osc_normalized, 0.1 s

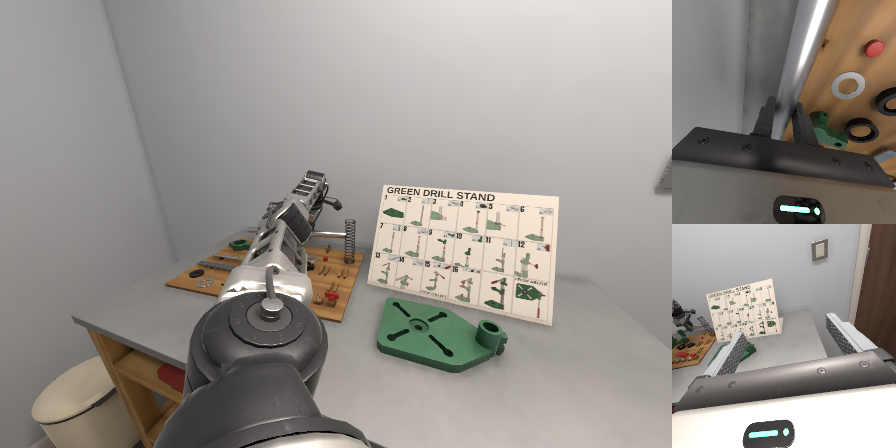R 469 -61 286, 58 81 -9, 81 -58 0, 110. L 213 843 76, -5 33 -94, -52 -81 -26, 24. Base. Head 72 20. Camera 69 89 388, 29 89 -34, 95 -31 0

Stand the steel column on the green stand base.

[0.000, 0.000, 0.000, 0.000, 0.000, 0.000, -1.00, -0.027, 0.007, 0.134, 0.033, -0.106, 0.001, 1.00, 0.000, 0.000, 0.000, 0.000, 0.000]
